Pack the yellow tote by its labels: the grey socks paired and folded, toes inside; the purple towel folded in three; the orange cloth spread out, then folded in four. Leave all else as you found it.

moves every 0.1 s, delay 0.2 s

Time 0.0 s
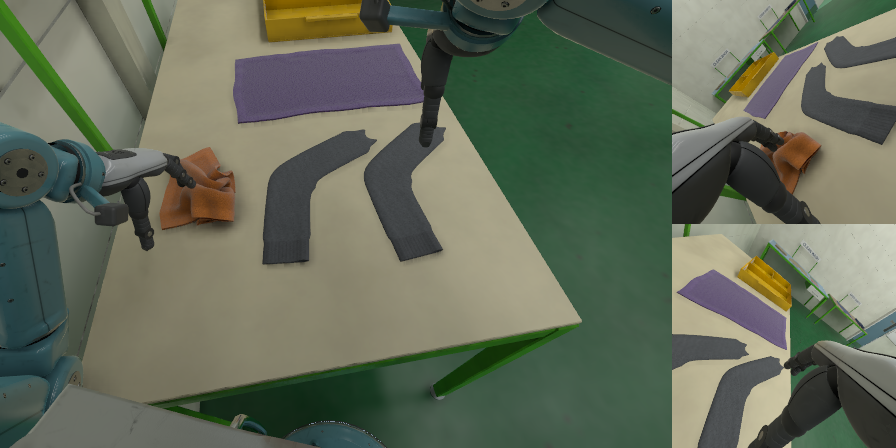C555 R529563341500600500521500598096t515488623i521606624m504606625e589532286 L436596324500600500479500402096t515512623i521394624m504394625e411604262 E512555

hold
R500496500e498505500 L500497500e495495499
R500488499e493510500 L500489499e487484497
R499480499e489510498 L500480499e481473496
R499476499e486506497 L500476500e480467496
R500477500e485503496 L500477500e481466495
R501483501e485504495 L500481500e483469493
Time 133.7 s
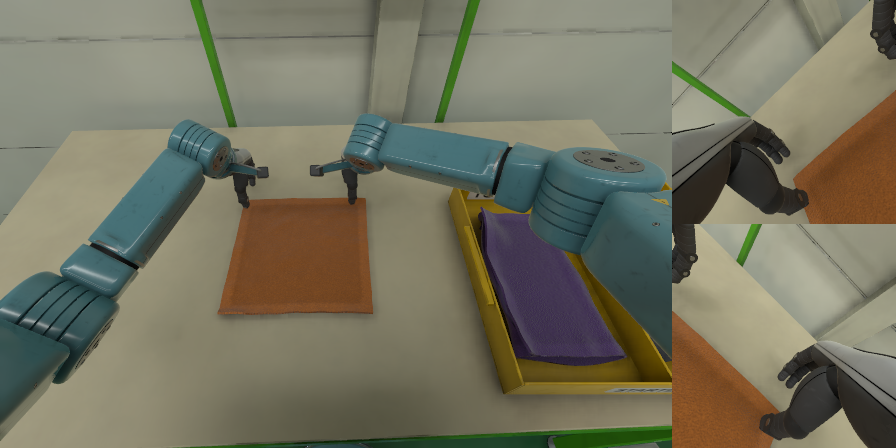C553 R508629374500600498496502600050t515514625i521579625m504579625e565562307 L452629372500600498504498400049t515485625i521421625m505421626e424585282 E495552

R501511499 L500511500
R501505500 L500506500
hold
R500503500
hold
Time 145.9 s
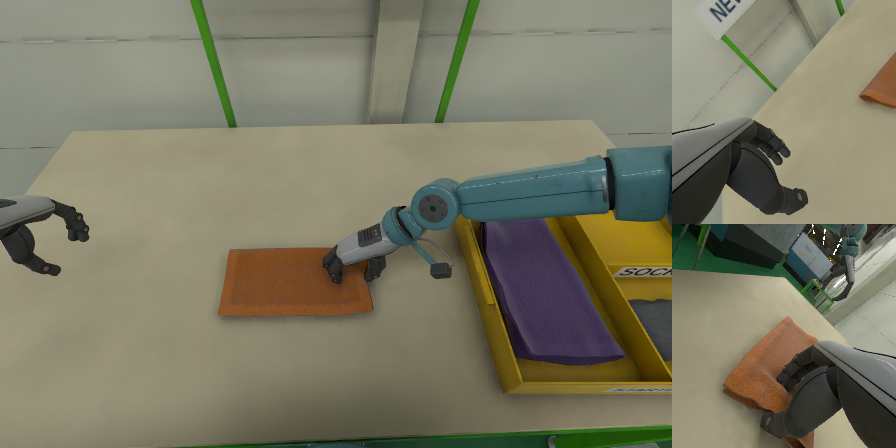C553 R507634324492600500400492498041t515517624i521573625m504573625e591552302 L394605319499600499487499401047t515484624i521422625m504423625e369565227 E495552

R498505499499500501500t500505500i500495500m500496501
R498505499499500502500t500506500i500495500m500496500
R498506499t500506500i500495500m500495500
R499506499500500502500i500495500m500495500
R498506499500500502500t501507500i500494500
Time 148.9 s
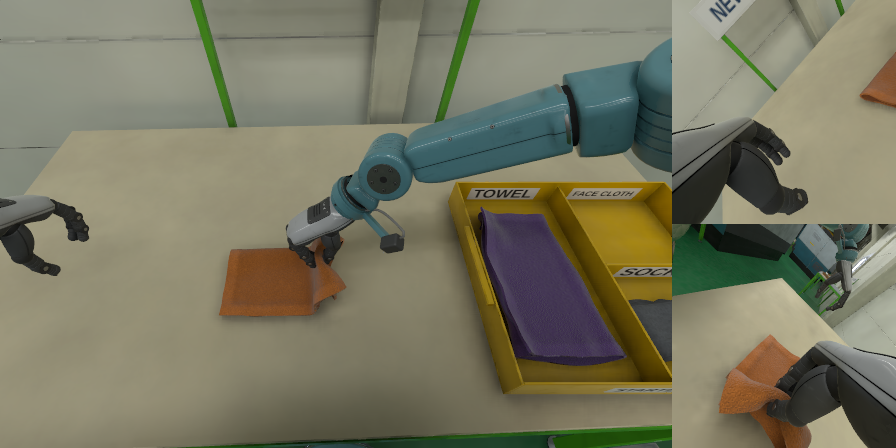C553 R490618323501600500400501498005t514531625i520550626m503551625e575536309 L394605319499600499487499401047t515484624i521422625m504423625e369564227 E495552

hold
R500500500
R498499500
R492497500
R483495500499500500500
R472495500499500501500e475499504
R463499499
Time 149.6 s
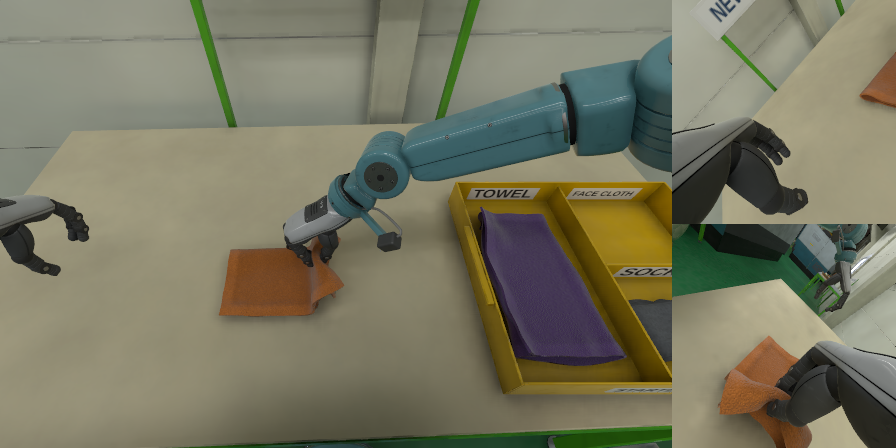C553 R488617323501600500400501498005t514531625i520550626m503551625e573536310 L394605319499600499487499401047t515484624i521422625m504423625e368564227 E495552

R460507499
R462515499
R469521499
R475524499
R482524500
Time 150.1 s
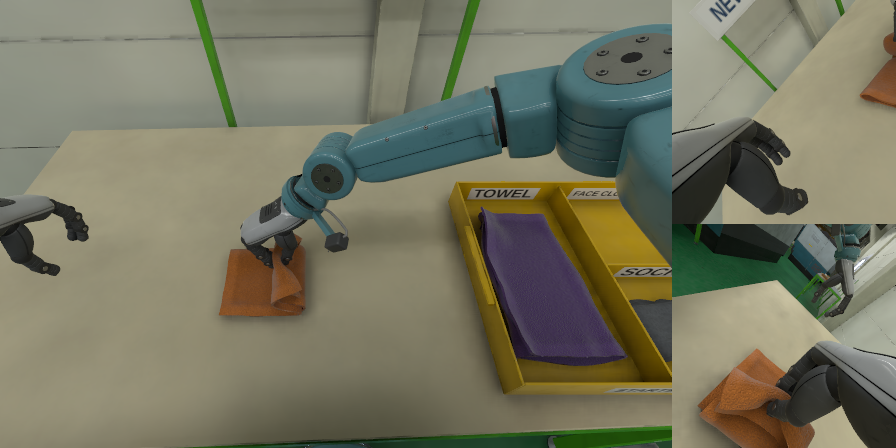C553 R471619323500600499400500498005t514531625i520550626m503551625e557539311 L394605319499600499487499401047t515484624i521422625m504423625e369564227 E495552

R488521500
R492515500
R493509500t503520494i500488495m501495497
R494504500t502512496i501497498m501502499e493500498
R495502500t501498499i501513501m501513500
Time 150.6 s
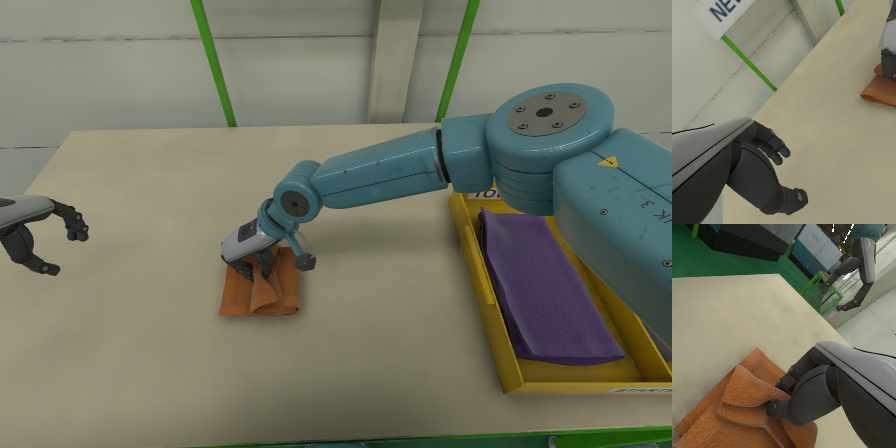C553 R462630322500600499400500498005t514531625i520550626m503551625e548549309 L394605319499600499487499401047t515484624i521422625m504423625e369564227 E495552

R496501500t500489499i500523500m501517500
R495501500t500486500i499522500m500521500
R492500500t500485500i499516499m500514500
R489499499t501489500i499506499m500507500
R483498499t501492500e488510495
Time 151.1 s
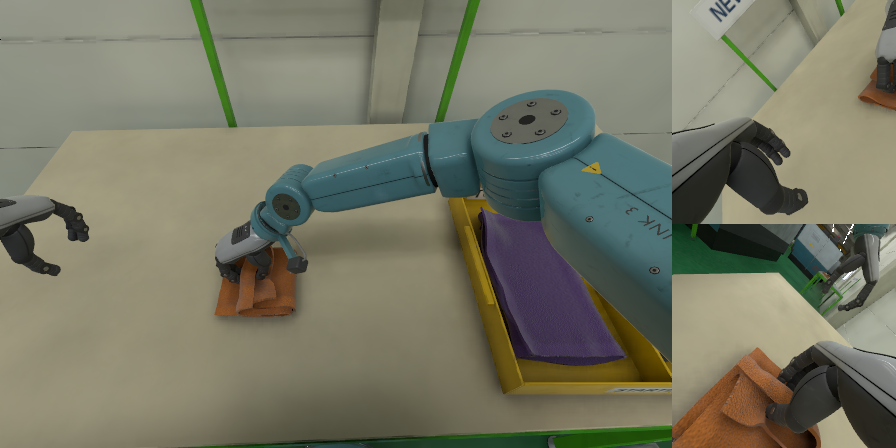C553 R459631322500600499400500498028t515525624i522569626m504567625e544550308 L394605319499600499487499401047t515484624i521422625m504423625e369564227 E495552

R479496500t501496500i500499500e486514493
R478490499t500499500e485510494
R482483500t500502500e492502496
R497479501500500502500t500504500e507497503
R515479501500500504500t500505500e528497508
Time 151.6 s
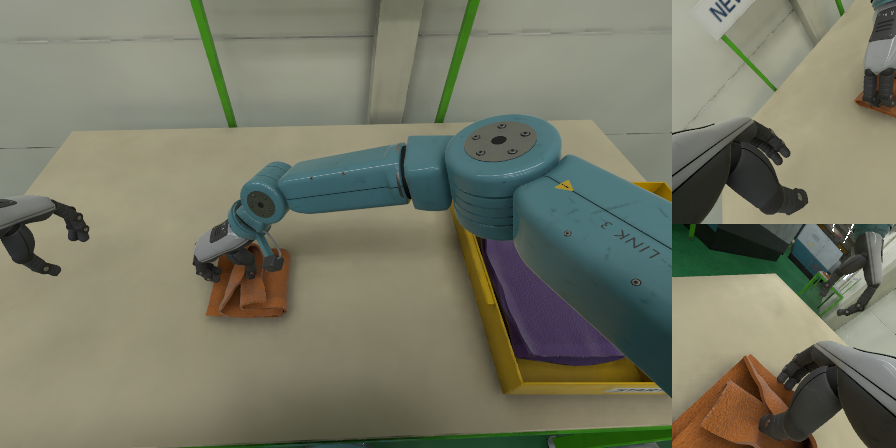C553 R450629322500600499400500498046t515513624i521575625m504575625e538554306 L394605319499600499487499401047t515484624i521422625m504423625e369565227 E495552

R536485502500500506500e550501510
R549493501500500507500
R555497501500500507500t500502500
R552498501499500507500
R541499501499500505500
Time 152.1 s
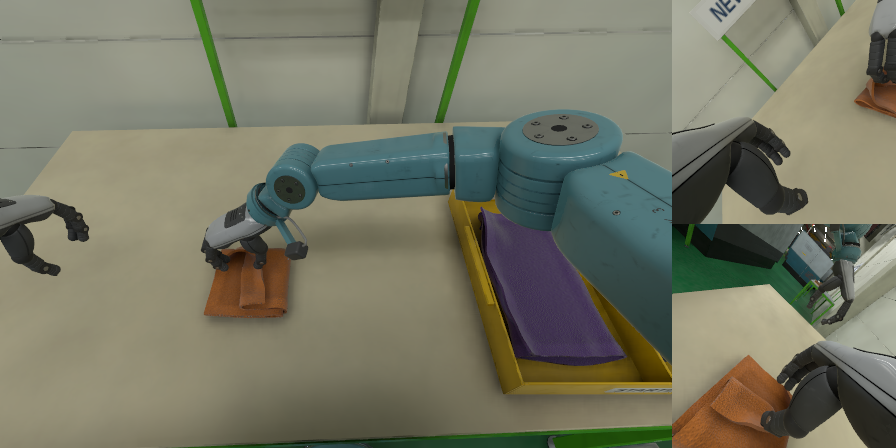C553 R461620323492600500400492498041t516518624i521574625m504575625e555554309 L394605319499600499487499401047t515484624i521422625m504423625e369564227 E495552

R527500500499500503500
R513500500
hold
R500500500500500500500
hold
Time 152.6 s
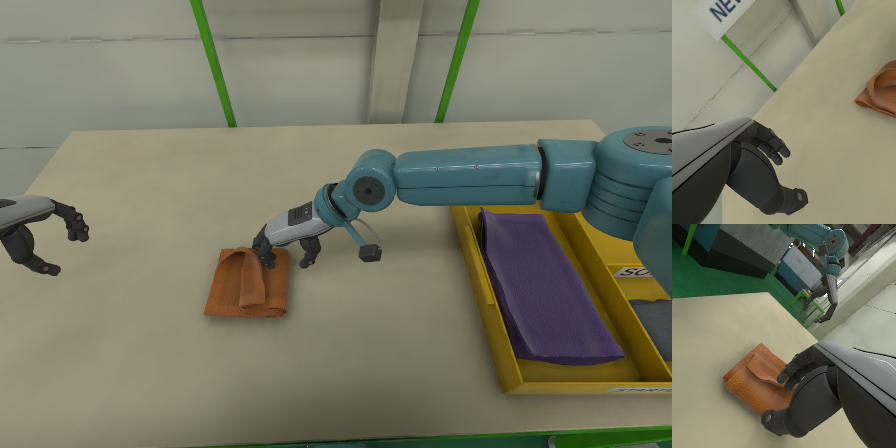C553 R479620323484599499401484498040t516519624i521574625m504575625e576557307 L394605319499600499487499401047t515484624i521422625m504423625e369564227 E495552

Rt499499500i500501500m500501500
R497501500500500501500t499493500i500507500m500506500
R492501501500499503500t499488500i500512500m500512500
R484502501500499506500t500487500i500513500m500512500e491508500
R478502502500499508500i500508500
R476505501500499509500m500504500
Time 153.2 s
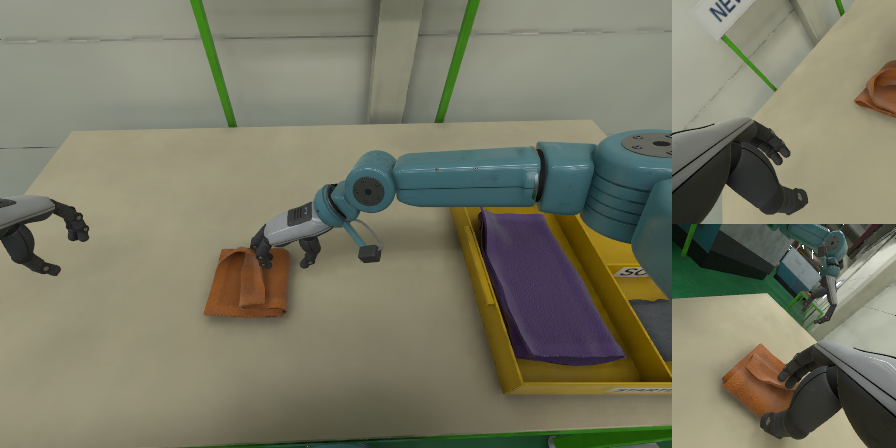C553 R477620323482598499402482497051t515514624i521580626m504580626e575558306 L394605319499600499487499401047t515484624i521422625m504423625e369564227 E495552

R479507501500499509500
R483511500500500508500
R486513500500500507500
R486512498500500505500
R485508497500500503500
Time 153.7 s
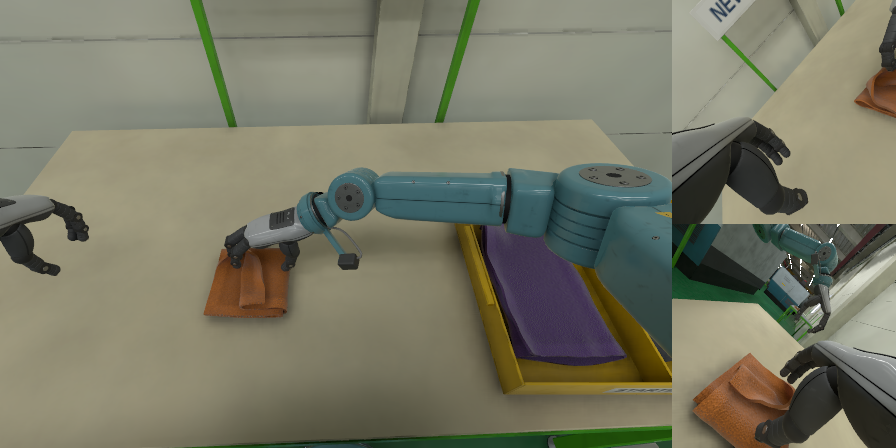C553 R466623323468595498405468496068t515505624i521588626m504588626e569567304 L394605319499600499487499401047t515484624i521422625m504423625e369564227 E495552

R483504497
R483501496
R483500496
R483500495
R483500495
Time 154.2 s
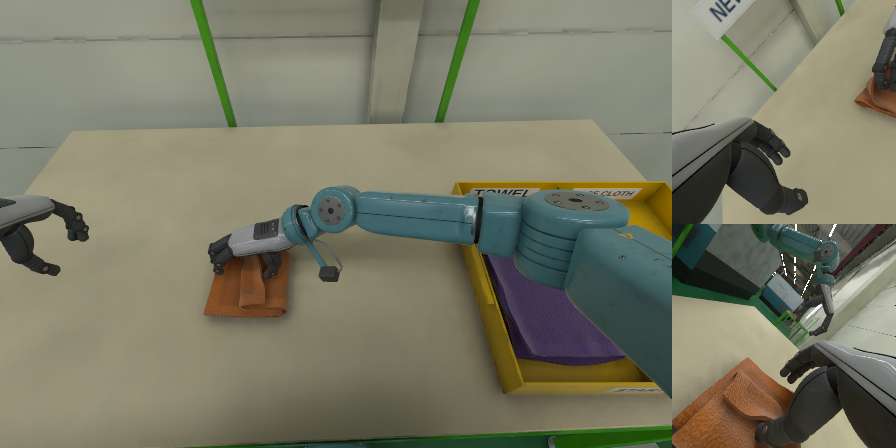C553 R458626322463593498407463496068t515505624i521588626m504588626e562573302 L394605319499600499487499401047t515484624i521422625m504423625e369564227 E495552

R483500494e486496501
R484500494e485495501
R484500494
R483500494500500499500
R483501494500500498500
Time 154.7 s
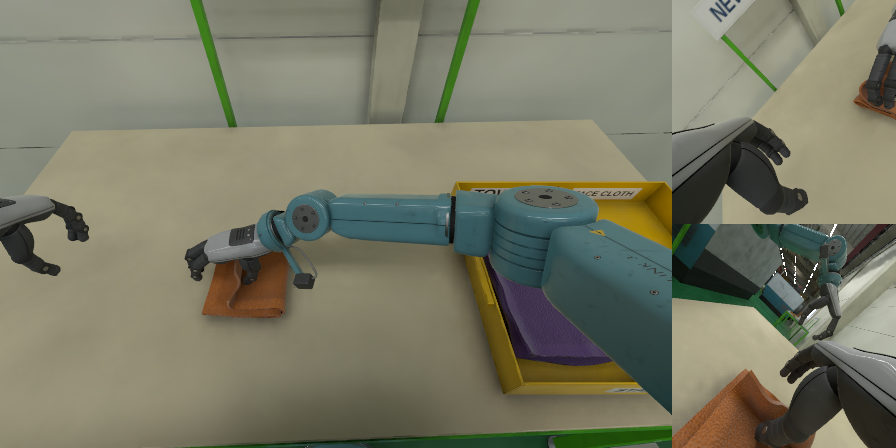C553 R449626319463593498407463496068t515505624i521588626m504588626e554572303 L394605319499600499487499401047t515484624i521422625m504423625e369564227 E495552

R483501494501500497500
R483502495501500497500
R482501495500500497500e480499496
R482501495500500496500e480503494
R483496495500500494500e479498495
